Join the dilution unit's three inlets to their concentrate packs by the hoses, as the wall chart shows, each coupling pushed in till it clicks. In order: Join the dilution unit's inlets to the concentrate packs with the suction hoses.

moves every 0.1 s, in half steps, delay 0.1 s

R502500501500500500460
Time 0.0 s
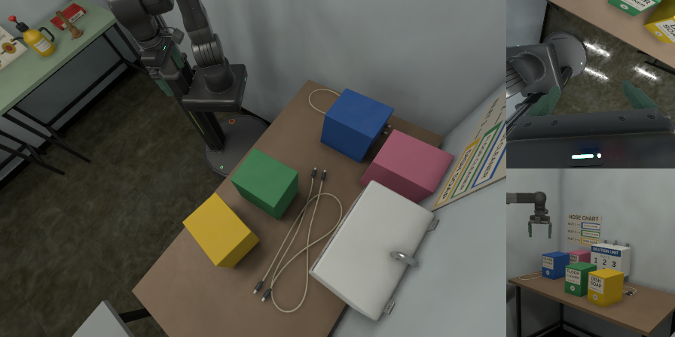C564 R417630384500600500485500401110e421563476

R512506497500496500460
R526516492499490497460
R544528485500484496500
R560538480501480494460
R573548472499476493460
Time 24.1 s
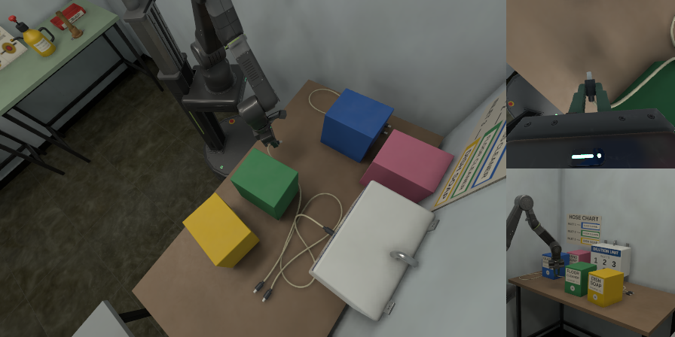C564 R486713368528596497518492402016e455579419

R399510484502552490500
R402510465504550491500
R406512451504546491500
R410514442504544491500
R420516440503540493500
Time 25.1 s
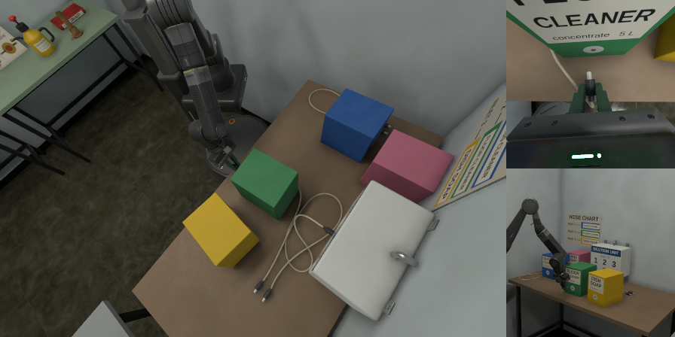C564 R446723346533592478444500417016e433585402

R513512486
R506504496
hold
hold
hold
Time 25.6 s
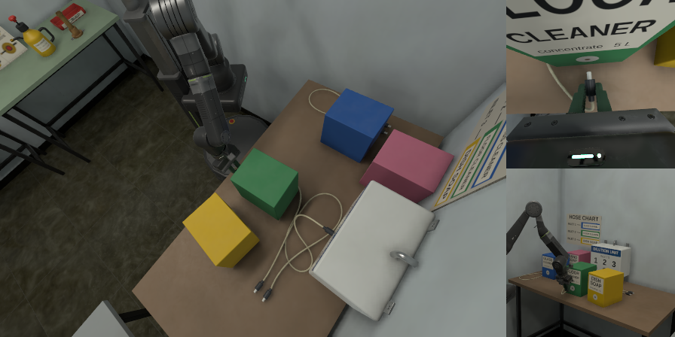C564 R449726343533592477442500418016e435588398

hold
hold
R501500503
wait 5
R509500495
R518500491500502500500
R518500491
R515498492
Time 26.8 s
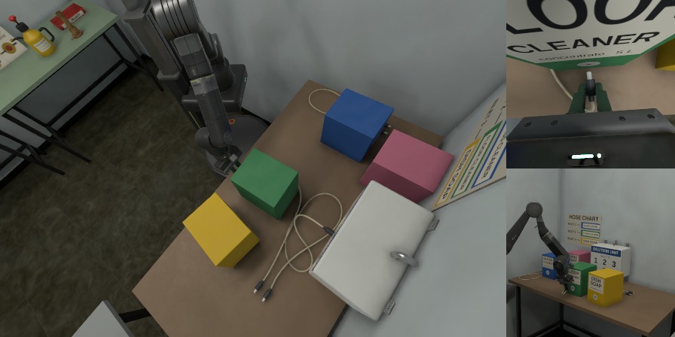C564 R452726341533592477442500419016e437589397

R512498493
R512498493
R512498493
R515498492
R522498486
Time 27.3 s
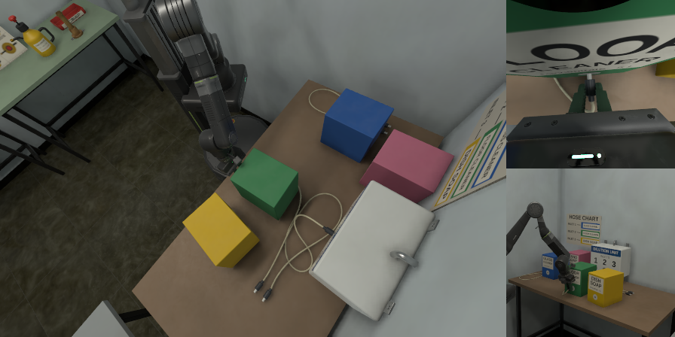C564 R454726339532592477441500419016e439590397

R526498483
R523498484
R517498488
R516498490
hold
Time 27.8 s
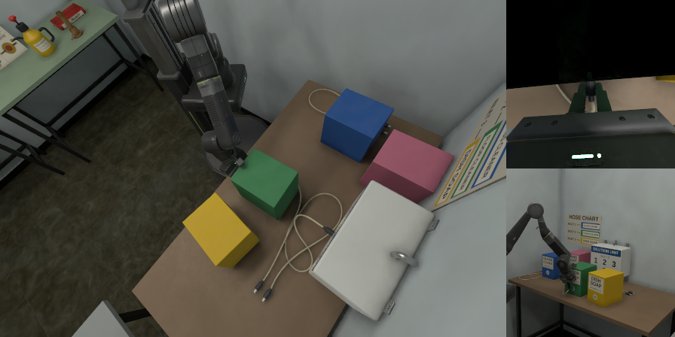C564 R456726338531592478442500419016e441590396

R515498492
R506498496
R498498504
R498498504
R498498504
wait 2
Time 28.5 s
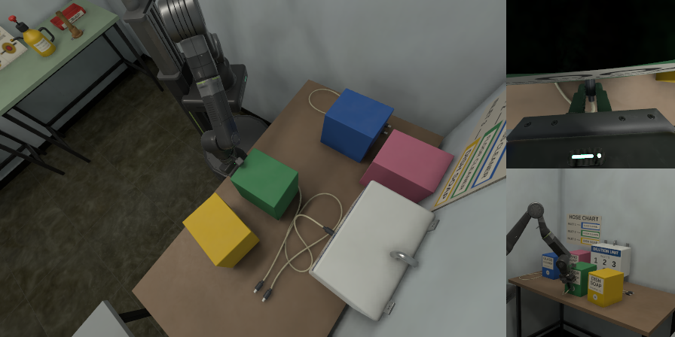C564 R456726338532592477442500419016e440590397

R500498504500500500513
hold
R498498504
hold
hold
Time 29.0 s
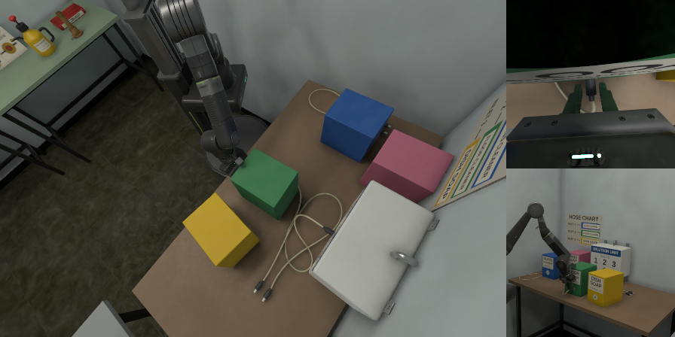C564 R456726338532592477441500419029e440590397

hold
R496490503
R492474507
R486454511500502500500
R481436513500506500500
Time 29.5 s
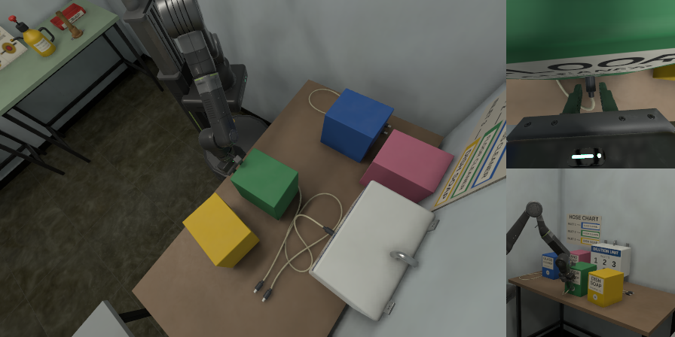C564 R455723339532592477441500419029e439588399

R479420512498514499500
R481410509499524497500
R482404505501530498500
R485404499500534500500
R494408493498538499500
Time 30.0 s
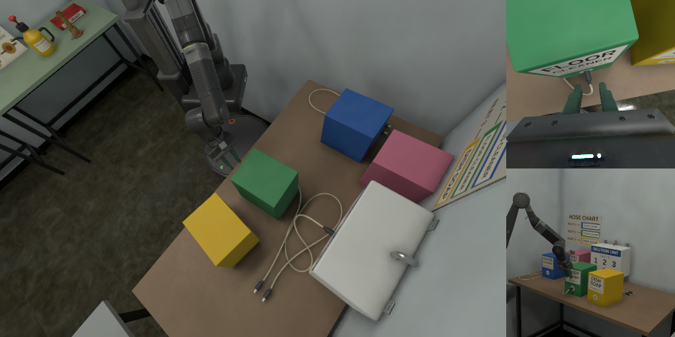C564 R449700341528591470427501432029e434576416

R505416485498540499500
R521428474498540499500
R538442461498542499500
R550458455498542499500
R552472456500536500500
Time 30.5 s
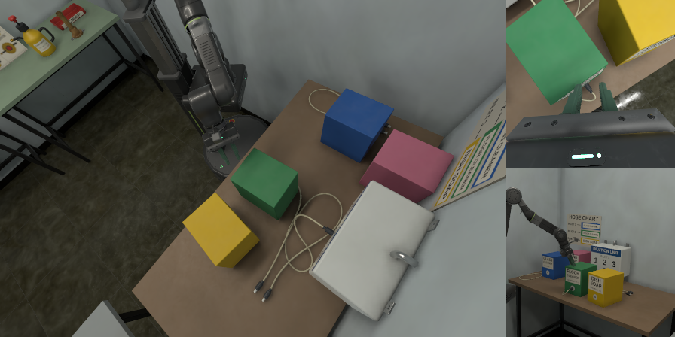C564 R455680333515591461407500464029e435570429

R546480460498530499500
R539486465498522499500
R531490472498516499500
R523494480500510500500
R514496489
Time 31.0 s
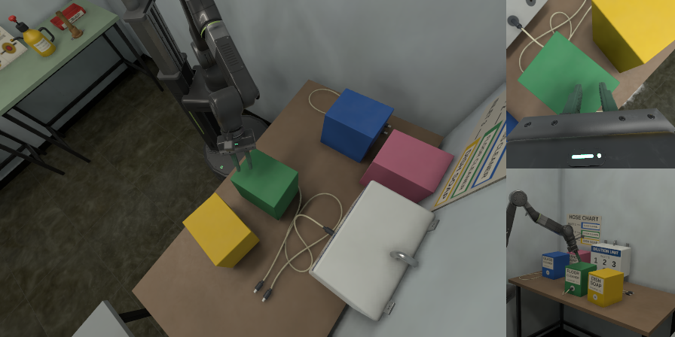C564 R465676323506590458401500486029e443573424

hold
hold
hold
hold
hold
B500494500
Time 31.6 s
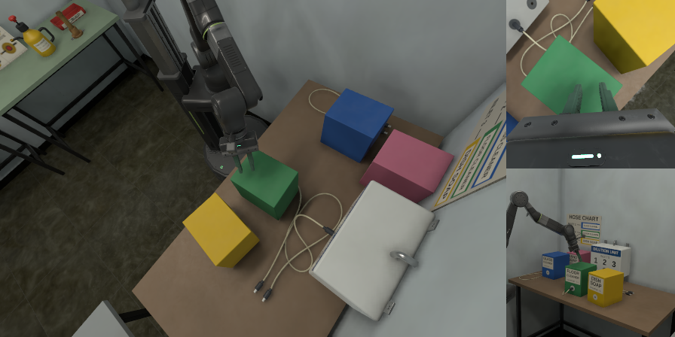C564 R467676322506591458401500486029e444574423

B501483500
B502471500
B503461500
B504452500
B505444500
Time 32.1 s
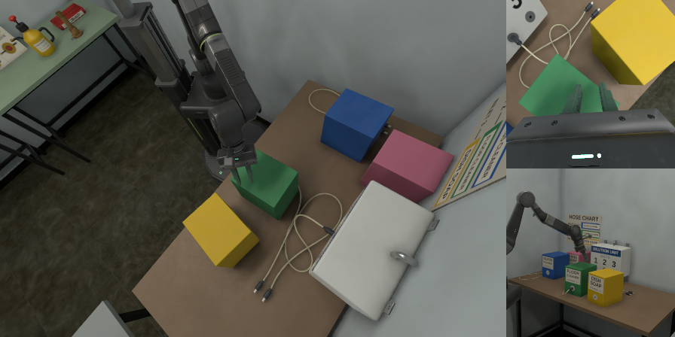C564 R465676309506591458401500486029e443574412

B505439500
B505436500
B505435499
B505436499
B504440500
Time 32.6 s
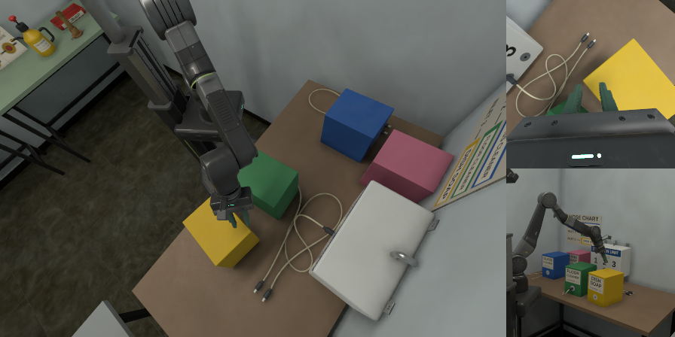C564 R463676274506591458401500487029e440574379

B504446500
B504453500
B503463500
B502474500
B501485500
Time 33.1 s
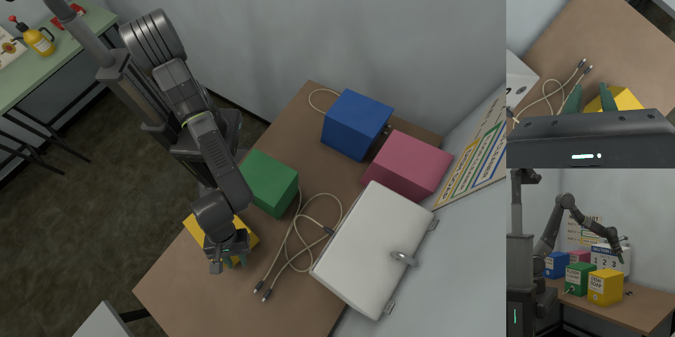C564 R461676249506591458401500487029e438574351

hold
B500501500
B500505500
B499511500
hold
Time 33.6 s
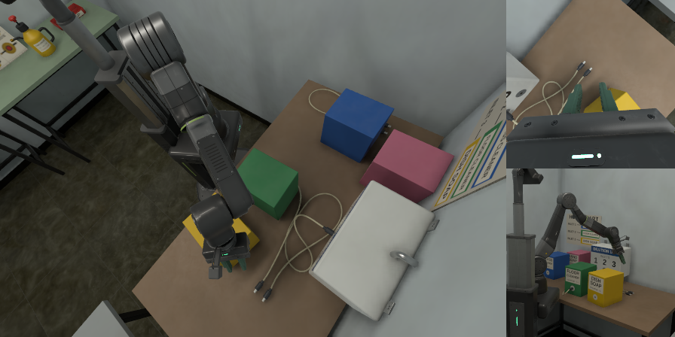C564 R461676248506591458401500487029e438574349

hold
hold
hold
hold
hold
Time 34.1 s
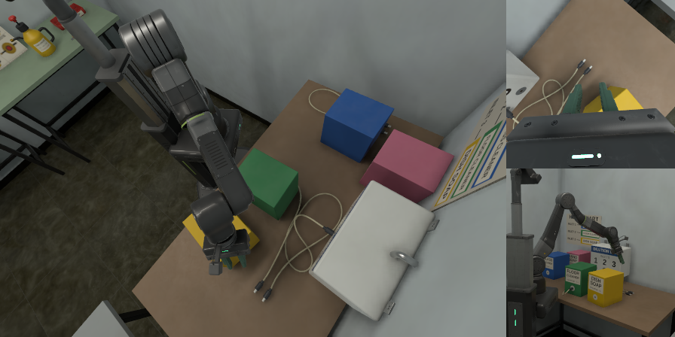C564 R461676250506591458401500487029e438574350

hold
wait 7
R500500500500502500500
R505514494500510500500
R512530484498522499500
R520548472498534499500
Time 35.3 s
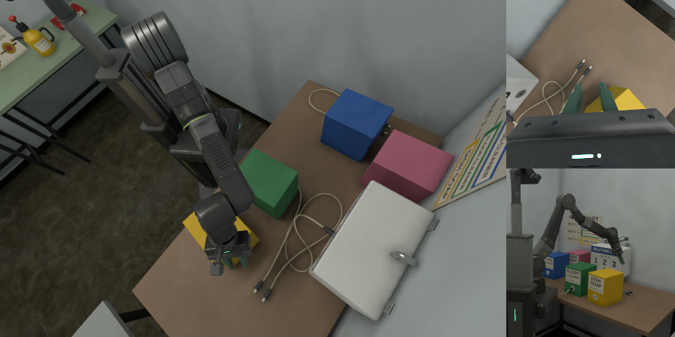C564 R462678248504591458400500492029e439575349

R526562464497542501500
R530572459497550501500
R531576457497554501500
R531580457497554501500
R528582458497552501500
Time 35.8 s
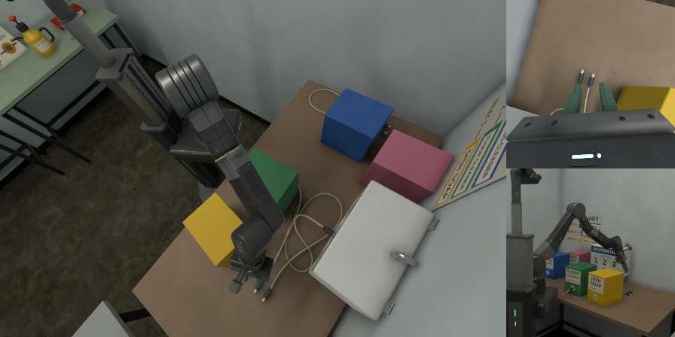C564 R469697237484590459406499535029e452588334

R525578465497542501500
R518574475496532500500
R509564486498520499500
R503554495498510499500
R500540500
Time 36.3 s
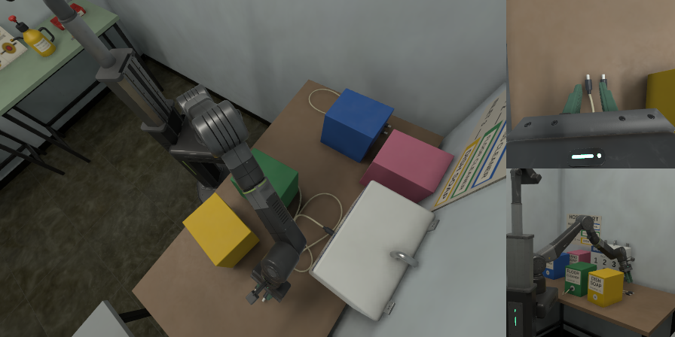C564 R475717230471589465422499563029e464608319

R501530503
R499514502
hold
hold
hold
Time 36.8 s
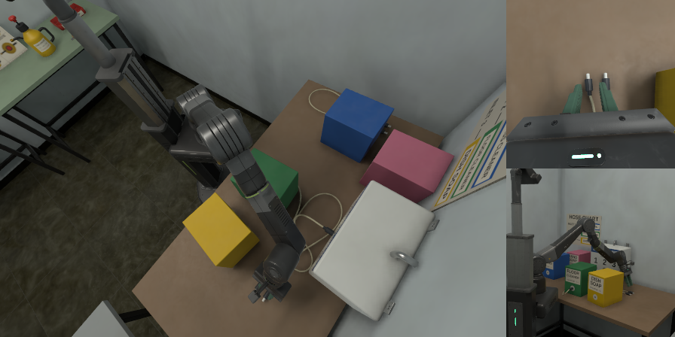C564 R475723230471589464422500563029e466613317

hold
hold
hold
R497496501
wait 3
R499514497
R499532493500498500500
R499540493
